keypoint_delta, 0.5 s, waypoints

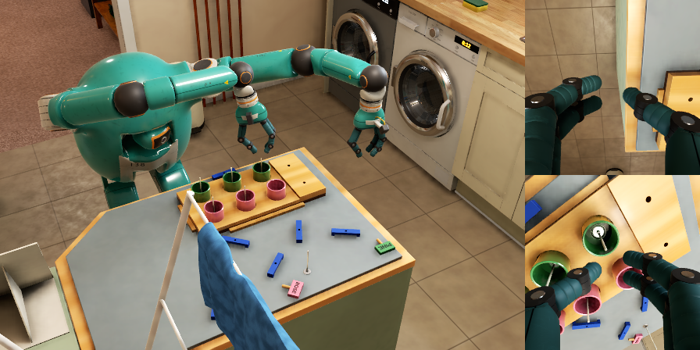R -25 971 1357, 21 97 -10, 98 -22 -4, 21, tips 0 -20 146, 12 18 147, -12 18 147. L 279 966 1324, 0 100 -1, -93 -1 -38, 21, tips 0 19 145, 12 -19 147, -12 -18 146. Base. Camera 1120, -1 62 78, 100 2 0

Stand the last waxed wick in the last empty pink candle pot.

R500500500t500500500i500500500m500500500 L500500500t500500500i500500500m500500500 B504520555
